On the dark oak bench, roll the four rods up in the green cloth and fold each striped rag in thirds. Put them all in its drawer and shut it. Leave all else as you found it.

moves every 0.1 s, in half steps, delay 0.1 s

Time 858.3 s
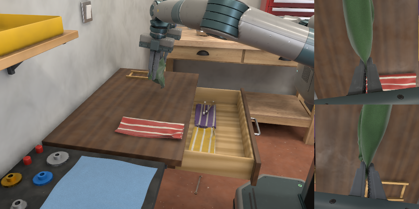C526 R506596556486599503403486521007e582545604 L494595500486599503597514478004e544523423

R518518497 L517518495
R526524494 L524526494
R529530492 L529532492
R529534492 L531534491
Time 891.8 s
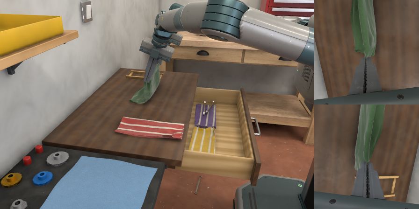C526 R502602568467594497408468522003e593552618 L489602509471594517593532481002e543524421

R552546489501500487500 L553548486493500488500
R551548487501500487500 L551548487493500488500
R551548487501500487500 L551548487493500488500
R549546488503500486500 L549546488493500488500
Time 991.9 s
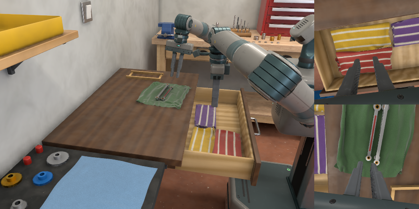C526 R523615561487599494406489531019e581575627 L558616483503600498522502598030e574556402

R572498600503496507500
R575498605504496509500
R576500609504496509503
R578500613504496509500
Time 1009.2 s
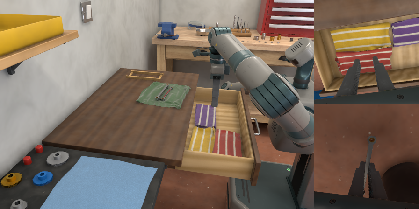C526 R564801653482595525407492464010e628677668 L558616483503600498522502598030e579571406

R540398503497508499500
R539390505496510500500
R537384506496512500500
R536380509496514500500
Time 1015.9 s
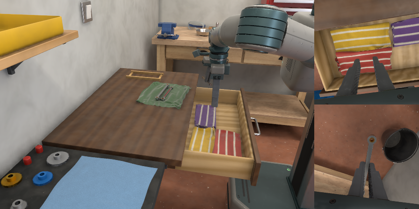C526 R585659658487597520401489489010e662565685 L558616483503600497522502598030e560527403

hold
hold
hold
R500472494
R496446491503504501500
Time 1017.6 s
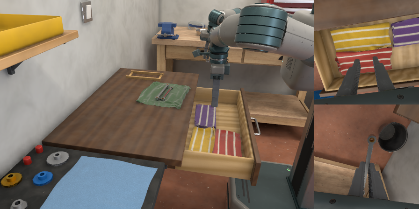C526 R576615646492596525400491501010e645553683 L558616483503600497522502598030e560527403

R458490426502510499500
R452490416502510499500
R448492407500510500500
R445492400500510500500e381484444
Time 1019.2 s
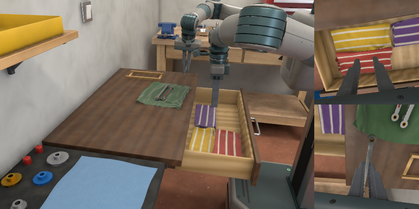C526 R537613579502596529403495524010e579539632 L558616483503600497522502598030e560527403

R442496398501508502500
R447496405500506500500
R451496414500504500500
R457498423501504502500
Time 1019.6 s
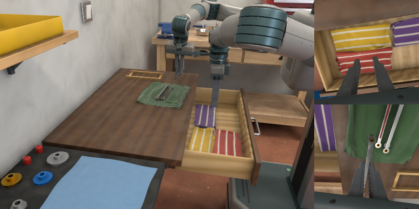C526 R527612561504596529404495529010e570538613 L558616482503600498522502598030e560527402

R461498432501504502500
R467498442
R471502451500502500500
R474508459500502500500
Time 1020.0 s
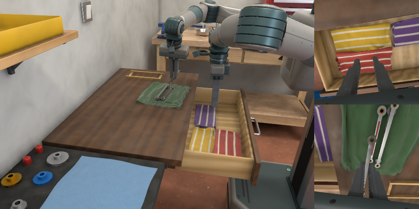C526 R520612549504595530405495531010e566540598 L558616482503600498522502598030e560527403

R476518464
R478524468500502500500
R481530471
R485532474
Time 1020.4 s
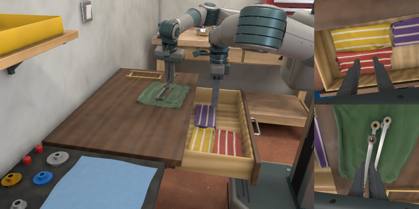C526 R515615542506595530405495532010e564542589 L558616482503600498522502598030e560527403

R487528479
R490524482
R494512490498502501500
hold
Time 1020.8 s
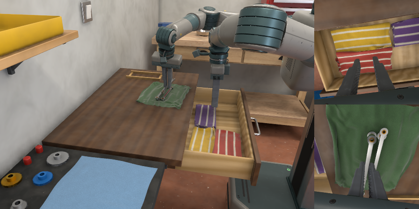C526 R512620538506595530406496533010e563546583 L558616482503600498522502598030e560527403

hold
hold
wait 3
R505498502
hold
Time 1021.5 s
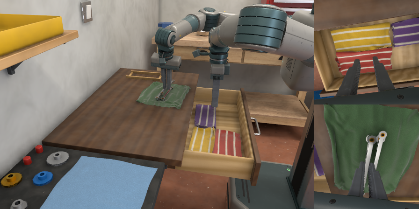C526 R512621537506596529406496533010e563547582 L558616482503600498522502598030e560527403

R505498502
hold
hold
R503502501
R503506501
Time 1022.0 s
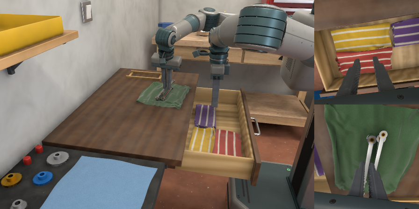C526 R512621537506596529406496534010e563547583 L558616482503600498522502598030e560527403

R502512499
R502516499
R500518500
R500518500
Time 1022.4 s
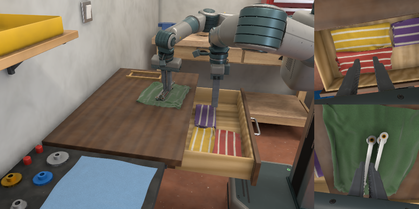C526 R512624537506596529406496533010e563549582 L558616482503600498522502598030e560527403

R500516500
R500512500
hold
R503500501500500500506
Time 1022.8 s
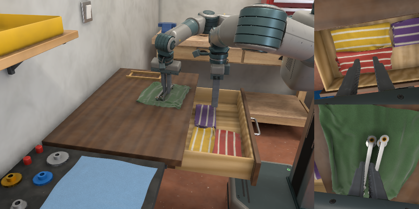C526 R512627537506596529406496533010e563550582 L558616482503600498522502598030e560527403

hold
R503498503500500500510
R505498502
hold
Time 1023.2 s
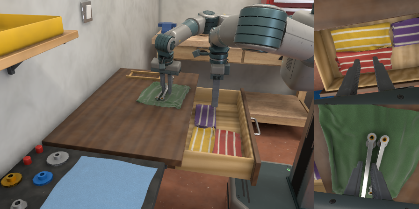C526 R512627537506596529406496533020e563550582 L558616482503600498522502598030e560527403

hold
hold
R503498501500500500492
hold
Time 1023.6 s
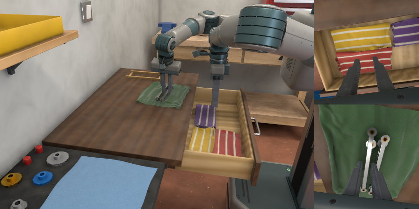C526 R512627537506596529406496533019e563550582 L558616482503600498522502598030e560527403

hold
R503498501500500500505
hold
hold
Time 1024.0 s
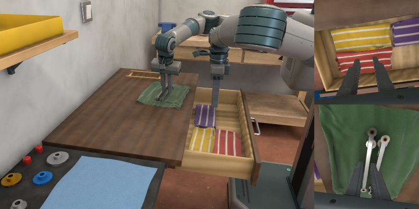C526 R512627537506596529406496533017e563550581 L558616482503600498522502598030e560527403

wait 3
R503496501
R504488500
R504478500498500501500
R505466502494500502500
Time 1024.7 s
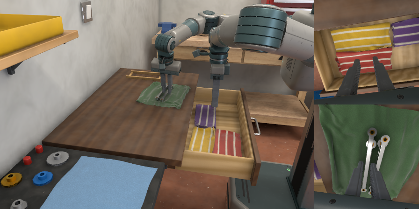C526 R512626537506596529406496533017e563550581 L558616482503600498522502598030e560527403

R505456502493500503500
R505454502493500503500
R504458500494500500500
R504472500496500500500
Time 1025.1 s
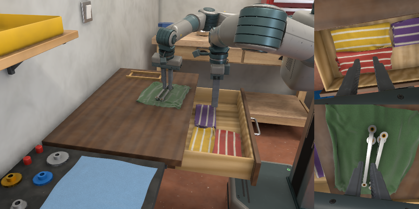C526 R512620537504597526406495533017e563546585 L558616483503600498522502598030e560527403

hold
hold
hold
hold
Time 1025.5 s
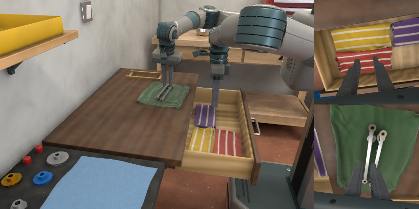C526 R512617537505597524406496534017e564545586 L558616482503600498522502598030e560527403

R509496505498500501500 L497498503500506500500
R515494511496500502506 L490496506501514502500
R523492519494500502500 L482496510503522501500
R530492524492500501500 L478494514503528501500
R536490528490500502500 L472494516503534501500
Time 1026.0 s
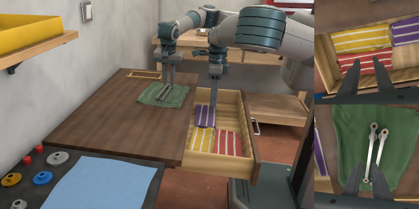C526 R515616538504597522406496534023e564544592 L556616483502600498530501595030e560527403

R540490529490500502508 L468494516505540502500
R541490530488500503500 L464494517505544502500
R543492530487500501500 L462494518505546502500
R541492530487500501500 L460496519503548503500e488506514
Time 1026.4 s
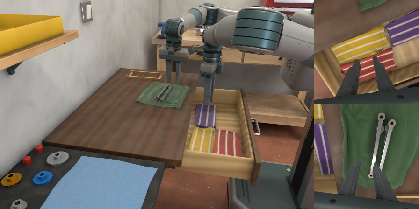C526 R521615543502599516406496534031e567543604 L550615486502600500551499586030e559529404

R539494531489500500500 L459496522504548505500e489502515
R537498530490500502500 L459494522504550505500
R536500528492500501500 L462494523504548505500
R535504527490500502500 L465496521502548506500
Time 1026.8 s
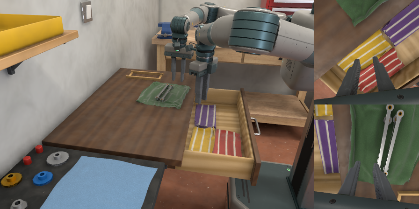C526 R526615547501599511406497534031e569543613 L544615489501600502570498571030e557529406

R533506527491500504500 L467498520502546506500
R534508529491498504500 L470498521502544504500
R534510529492498506500 L471500525502544504500
R534512529492498506500 L472502527502544506500
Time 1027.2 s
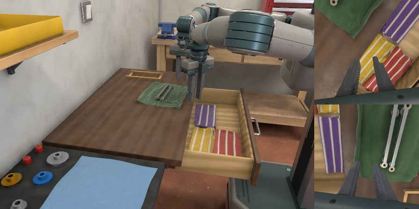C526 R531616551499600506406497533031e573545622 L538615492499600504587499550030e556530408

R533512527492498506500 L474506531500546506500e482506529
R531512526493498505500 L474508531500546506500e481506532
R530512524493498505500 L475510532500548506500e481508532
R527512523493498505500 L475512534500548506500e481510532
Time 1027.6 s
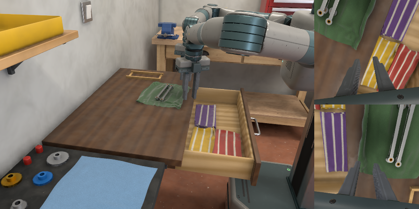C526 R536618556495600501406495532031e577547631 L533616497498600505597501525030e553531412

R524512520 L477512533500546506500
R520508517495500504500 L477512533500544506500
R516506513 L479512533500542506500
R510504509496500502500 L482512529500538506500
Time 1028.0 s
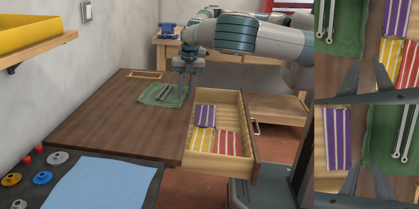C526 R540620560492600498405494532031e581549639 L528618503496600506600504496030e549533418

L485510526500534504500
L487508521500528504500
R503498501 L490506517500522504500
L494504511499514503500
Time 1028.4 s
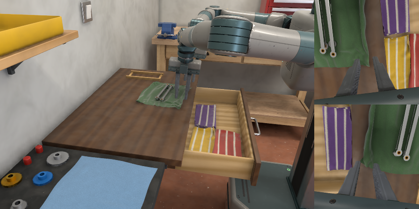C526 R541621561492600496405494532031e582549640 L526620506495600506597506478030e548535421

hold
hold
hold
hold
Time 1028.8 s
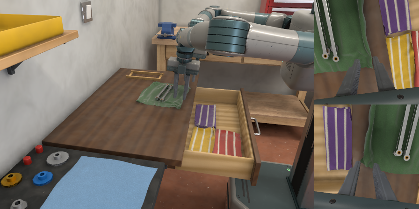C526 R541621561492600496405494532031e582549640 L525621508494600506596507472030e547535423

hold
hold
L503496501
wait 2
R503504497 L503504501
R502510495500498500500 L505510502502500499500
R501518491 L505518502
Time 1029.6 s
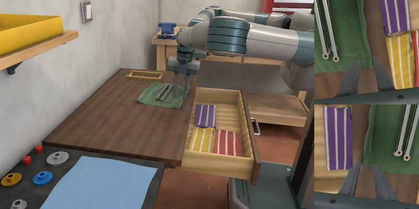C526 R541622560492600496405494532031e582550640 L525621508495600507596507472030e547536423

R500524489497496499492 L504524500501498497492
R501528487 L506528500
R501532487496496500500 L507530501501498497500e495516504
R501530487 L507530501
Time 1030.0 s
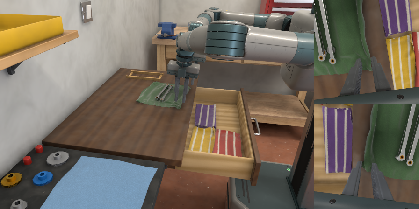C526 R541625559493600495405495530023e581552639 L525625508496600507596506473022e546538423

R501528487496498500500 L507526501501500497500
R500522489497498499500 L504522500
R501514493497498499500 L503514501
R501508497 L503508501
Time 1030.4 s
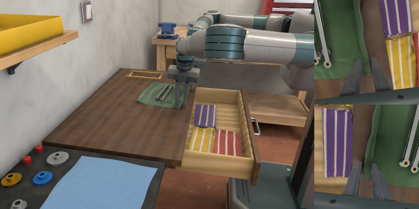C526 R541630557493600493404496529023e581556638 L526630508497600507596505473022e546540423

hold
R502502499
hold
R502502499500500500495 L503500501502498499495
R500502500
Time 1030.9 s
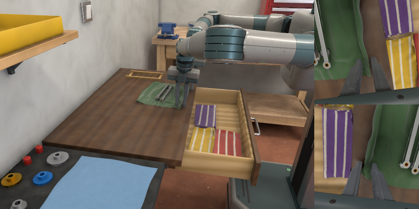C526 R541630556494600493404496528023e580556638 L526631508497600507596505473022e546541423

L500500500
L500500500500500500500
R500502500500500500496 L500500500500500500496
R498502501 L498500501
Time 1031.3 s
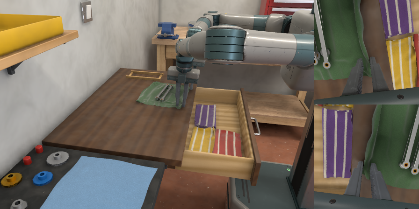C526 R540630556494600493404496528014e580556638 L526631508497600508596505474013e546541423

R496502502500500500496 L496500502500500500497
R494502502 L494500502
R494502502500500500497 L494500502500500500497
L494500502
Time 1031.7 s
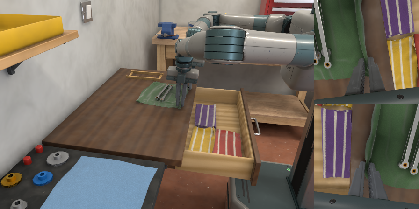C526 R540631556494600493404496528010e580557637 L526631508498600508596505474010e546541423

R496502502 L496500502
hold
hold
hold
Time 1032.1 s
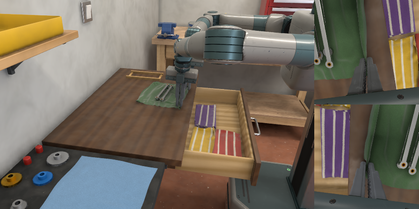C526 R539631556494600493404496528007e580557637 L525631509498600508596504474005e546541424

L500500500500500500495
R501502502
hold
L501500502
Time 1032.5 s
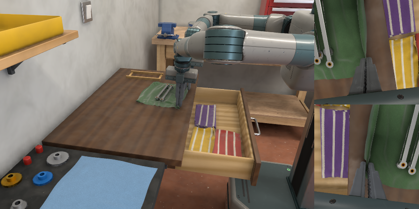C526 R539631557494600493404496528007e580557637 L524631509498600508596504474002e546541424

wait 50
R501500502 L500498500
R501496502 L500494500
R498490501499500498500 L498488501
R496484502 L496482502499500498500
R496478502498500496500 L497478503498500496500
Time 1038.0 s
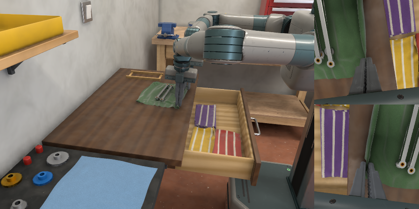C526 R538630557495600493404497528007e580556637 L524629509498600508596504474002e546541424

R496478502 L497480503
R498484501 L499484503
hold
L500494500
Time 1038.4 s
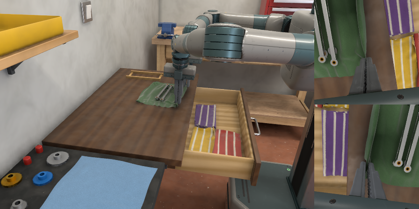C526 R537627557496600492404498528007e580555637 L523627509500600507596502474002e545540424

hold
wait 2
R500492500499500498500 L498492501499500498500
R496488502498500496500 L494486502498500496500
R493482503498500496500e498488494 L491480504498500494500e496500510
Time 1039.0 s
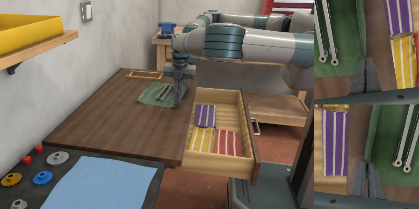C526 R537627557496600492404499528007e580555637 L523627509500600507596502474002e546540424

R492480506500500494500 L487476505500500494500e496488517
R485476506500500494500 L482472508500500494500e494490522
R482474508499500492500 L478468509499502492500e494486526
R477472507497500493500 L473468509497502493500e491496530
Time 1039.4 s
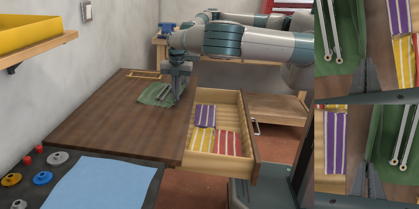C526 R535623558500600492404502528007e579552636 L520622510504600507596498474002e545537427

R473472509497500493500 L470468511497500493500e490498532
R474474511498500490500 L471472512499502492500e489500535
R474478511498502490500 L472478512499502492500
R478482509498502490500 L473482509499506492500
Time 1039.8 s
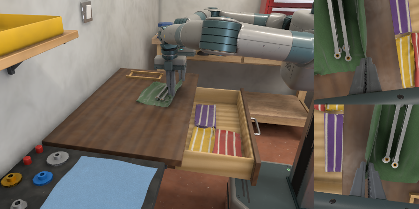C526 R531619559505599490404507528007e578551634 L515618512508600505596494473002e544537431

R478484509499504492500 L474486511499506492500
R476488510499504492500 L472488510499508492500
R476490510498504490500 L472492512498506490500
R472496512498502490500 L469496513498504490500
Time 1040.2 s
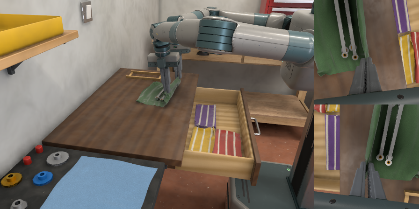C526 R526617561511599489406514530007e576550631 L510616513514599504594488469002e542538438

R468500511498500490500 L467500514498502490500
R467506514498500490500 L466506512498502490500
R468508511498500490500 L468510511497500488500
R472512512497500488500 L470514511497500488500
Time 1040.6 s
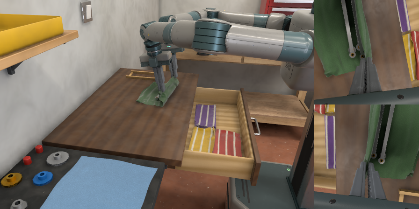C526 R521617563517598487407520530007e574552626 L504616515521598503593481468002e540541446

R476514510497500488500 L474516511496500491500
R478518509498500490500 L478520509496500491500
R482518508498500490500 L480520509496500491500
R484516504499498492500 L485520506498500490500
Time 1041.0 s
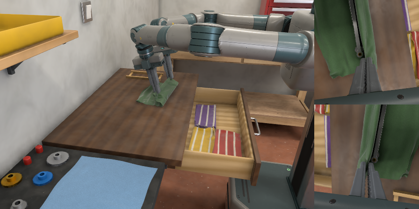C526 R516620564524596486409527530007e571554621 L499619517527596501591474469002e538545455

R489514505500498494500 L489518505
R494510502500500496500
L498504501499502498500
hold
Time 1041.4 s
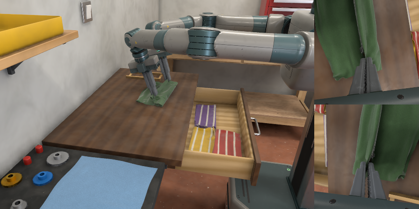C526 R514622565528595485409531529007e570556617 L497622518531595501590471469002e538548458

hold
hold
hold
R498500501 L500500500
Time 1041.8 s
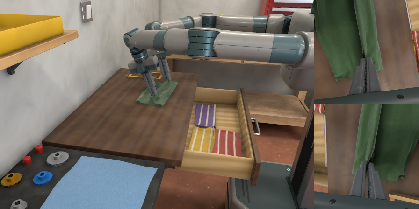C526 R514623565528595485410531530007e570556617 L497622518532595500590470468002e538548460

R494502502499500498500 L496502502
R489506505498500496500 L491506504499500498500
R487508505 L487510505
R487508505498500496500 L488510507499500498500
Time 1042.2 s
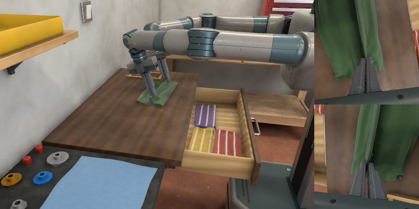C526 R513623566529594485410533529007e569557615 L496623518532595500590469468002e538549461

R489508505 L492510506
R493508503 L494510502
R496510502 L496510502
R498510501 L498510501
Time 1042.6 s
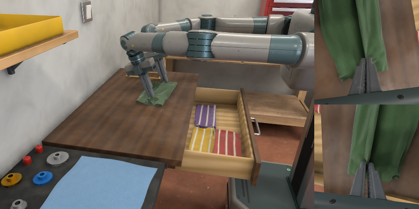C526 R510625566531594484411534529006e568558612 L494625519533594500590469468002e538551465

R499508503 L500508500e499506522
R501504502
L502500499500500500500
hold
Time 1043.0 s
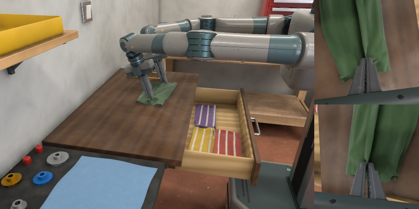C526 R510627567531594484411534529006e568559611 L493627519533594500590469468002e538551467

hold
hold
R500500500500500500503 L502498499500500500510
R500500500500500500508 L498498501501500502513
R498500501501500502500 L496500502
